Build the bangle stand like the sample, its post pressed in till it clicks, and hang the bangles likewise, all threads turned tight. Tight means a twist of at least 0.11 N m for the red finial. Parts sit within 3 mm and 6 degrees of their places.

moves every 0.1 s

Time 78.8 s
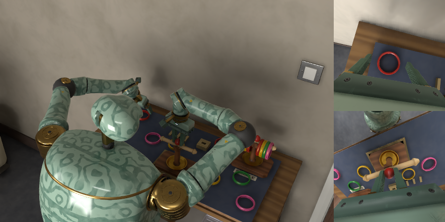C537 R523768546500600501427499568026e572707492 L482794635525587542586500449095e405728582

R499499499499558500500
R499499499500558500500
R499500499500558500500e502510502
R499500499499558500500
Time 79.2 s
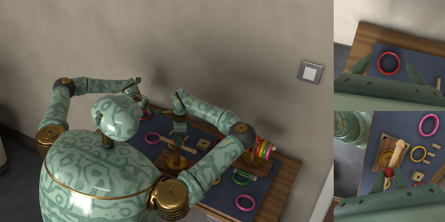C537 R523768546500600500504499600026e573710493 L482794635525587542586500449095e405728582

R500500499499558500500
R500499499500558500500
R499499500500558500500
R499499500500558500500
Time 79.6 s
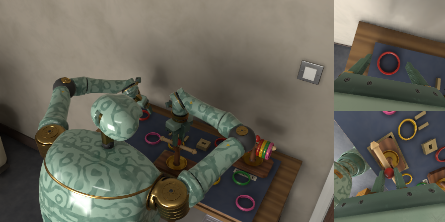C537 R523768546500600500579500562026e573713493 L482794635525587542586500449095e405728582

R499499500500558500500
R500499500500558500500
R500499499500557500500e502513502
R500499499500558500500
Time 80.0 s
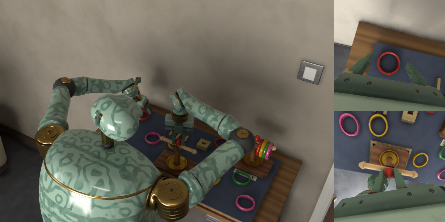C537 R523768546500600500598500481026e574717494 L482794635525587542586500449095e405728582

R500499499500558500500
R499499499500558500500
R500499499500558500500
R500499499500557500500
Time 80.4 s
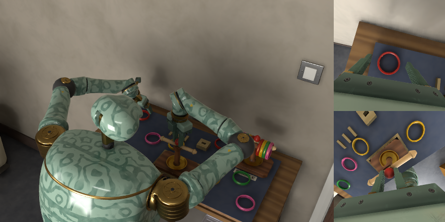C537 R523768546500600500549500413026e574722495 L482794635525587542586500449095e405728582

R500499499500557500500
R499500499500558500500
R499500499500557500500
R500500499500551500500e498515503
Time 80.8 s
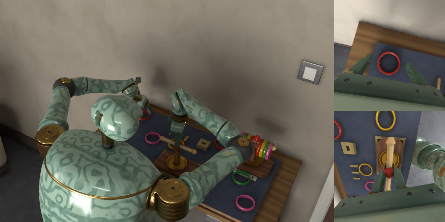C537 R523768547500600500467500406026e574727496 L482794635525587542586500449095e405728582

R500499499500541500500
R500499499499524500500
R500499499499509500500
hold
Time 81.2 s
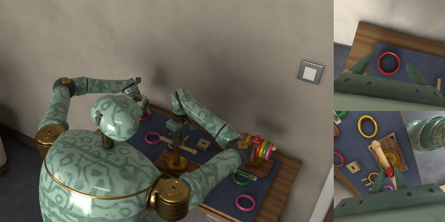C537 R523768547500600500433500426026e573731497 L482794635525587542586500449095e405728582

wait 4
R500499498
hold
hold
R500499499500483500512
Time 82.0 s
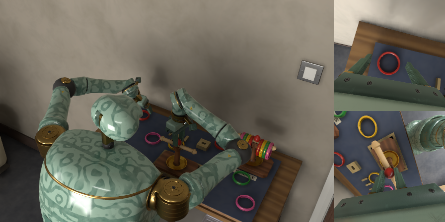C537 R523768546500600500435500424027e573731497 L482794635525587542586500449095e405728582

R500499499500465500500
R500499499500453500500
R500499499500446500500
R500499500500443500500
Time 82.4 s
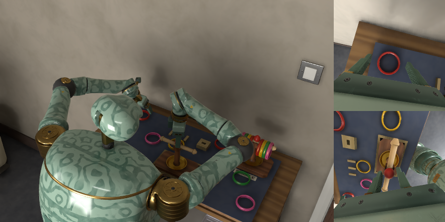C537 R523768546500600500502500400038e574726496 L482794635525587542586500449095e405728582

R500499499500442500500
R499499499500442500500
R499499499500443500500
R500499500500443501500
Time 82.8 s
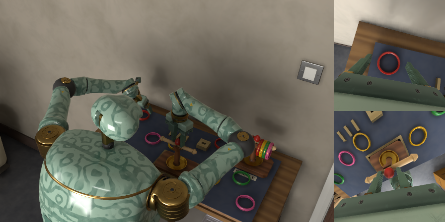C537 R523768546500600500577499436038e574720495 L482794635525587542586500449095e405728582

R500500500500442501500
R500500500501442500500e500493498
R500499499501442500500
R500499499500442500500
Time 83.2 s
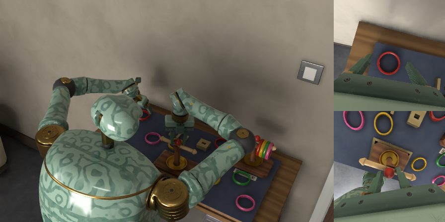C537 R523768546500600500599500517038e574716494 L482794635525587542586500449095e405728582

R500499499500442500500
R499499500500442500500
R499499500500443500500
R500499500500443500500
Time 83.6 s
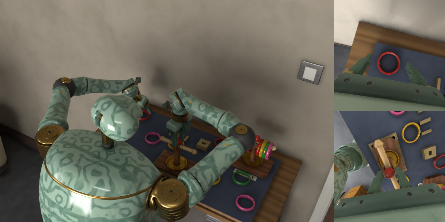C537 R523768546500600500552500585038e573711493 L482794635525587542586500449095e405728582

R500499499500442501500
R500500499500442501500
R500499500501442500500
R499499499500442500500
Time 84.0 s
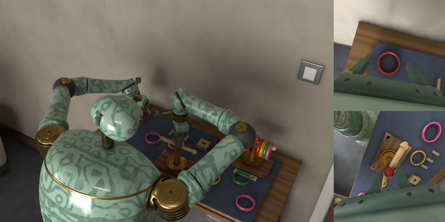C537 R523768546500600500469500595038e573708492 L482794635525587542586500449095e405728582

R499499499500442500500
R500500499500442500500
R500500500501443500500
R500499500500450500500
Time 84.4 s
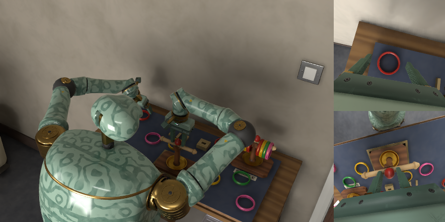C537 R523768546500600500408500540038e572706492 L482794635525587542586500449095e405728582

R500499500500459500500
R499499499500476500500
R500500499500491500500
R500500499
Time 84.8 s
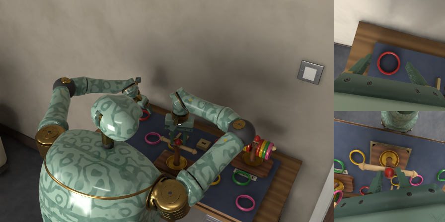C537 R523768546500600500401500511038e571704492 L482794635525587542586500449095e405728582

hold
hold
hold
R500499499500517500485
R500499499500535500500
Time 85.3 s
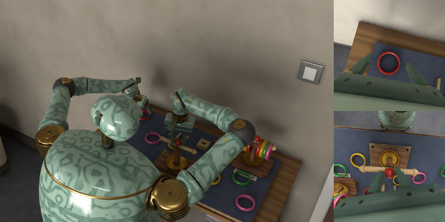C537 R523768546500600500404500528026e571705492 L482794635525587542586500449095e405728582

R500500500500547500500
R500500500500554500500
R500500500500557500500e503508502
R500500499500558500495
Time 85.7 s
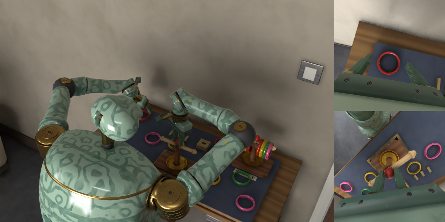C537 R523768546500600500452500588026e572707492 L482794635525587542586500449095e405728582

R500500499500558500500
R500500499500558500500
R500500499500558500500
R500500499500558500500
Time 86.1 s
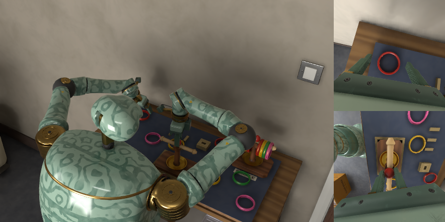C537 R523768546500600500536500593026e573710493 L482794635525587542586500449095e405728582

R500500499500558500500e502511502
R500500499499558500500
R500500499500558501500
R500500499500557500500
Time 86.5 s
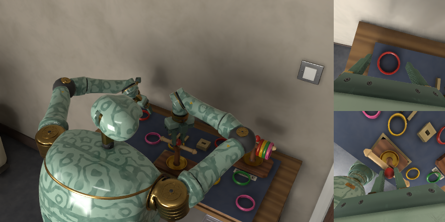C537 R523768546500600501594500534026e574714494 L482794635525587542586500449095e405728582

R500500499500557500500
R500500499499558500500
R500500499500558500500
R500500499500558500500
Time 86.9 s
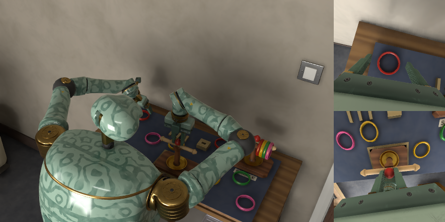C537 R523768546500600500587500451026e574718494 L482794635525587542586500449095e405728582

R500500499500558500500
R500500499500558500500e501514502
R500500499500557500500
R499500499500558500500
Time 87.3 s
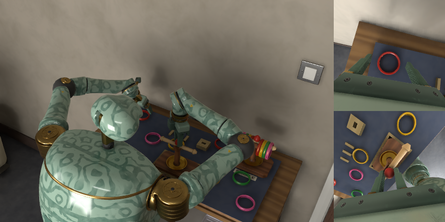C537 R523768546500600500520500402027e574723495 L482794635525587542586500449095e405728582

R499500499500558500500
R500500499500557500500
R500500499500551500500
R500500499500542500500
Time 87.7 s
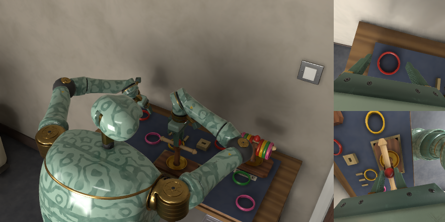C537 R523768546500600500445500416027e574728496 L482794635525587542586500449095e405728582

R499500499500525500500
hold
R500499499500502500500
hold
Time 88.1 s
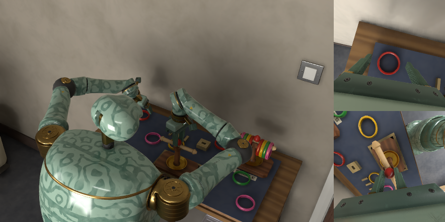C537 R523768546500600500433501426026e574729496 L482794635525587542586500449095e405728582

R500499499500500500517
hold
hold
hold
R500499500 L500501500
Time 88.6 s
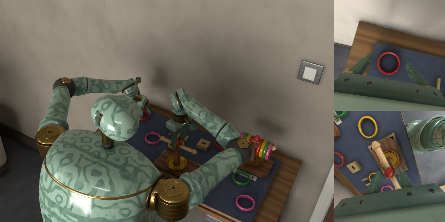C537 R523768546500600500433500425043e574729496 L482794635525587542586500449095e405728582

R499493500 L501505499
R499485499 L502511498
R499479499 L502515499
R500478499e498489501 L501516499
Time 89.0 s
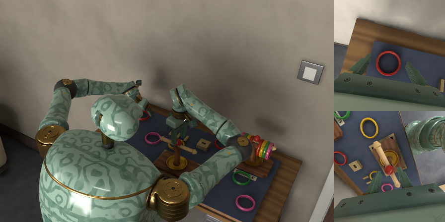C537 R523763546500600500433500425043e573725497 L483798635525587542586500449095e406730582

R500482499 L500512499
R500487499 L500509499
hold
hold
